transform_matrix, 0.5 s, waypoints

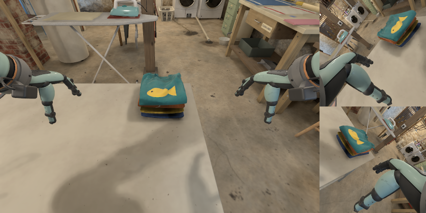R 493 -230 198, 0 0 -100, 96 27 0, 81, tips 12 -11 103, 18 89 104, 3 90 105. L 493 234 198, 0 0 -100, -99 16 0, 81, tips 13 11 103, 18 -87 105, 3 -89 105. Base. Head 0 28. Camera 225 0 451, 72 0 -70, 0 -100 0
right matrix: -0.271 0.962 -0.003 0.493 0.962 0.271 -0.001 -0.230 0.000 -0.003 -1.000 0.198; gripper: 0.081; thumb: 0.012 -0.011 0.103; index: 0.018 0.089 0.104; middle: 0.003 0.090 0.105
left matrix: -0.162 -0.987 0.003 0.493 -0.987 0.162 -0.003 0.234 0.003 -0.004 -1.000 0.198; gripper: 0.081; thumb: 0.013 0.011 0.103; index: 0.018 -0.087 0.105; middle: 0.003 -0.089 0.105
base: 0.000 0.000 0.000
head: 0.000 0.497

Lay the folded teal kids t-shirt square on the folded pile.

done
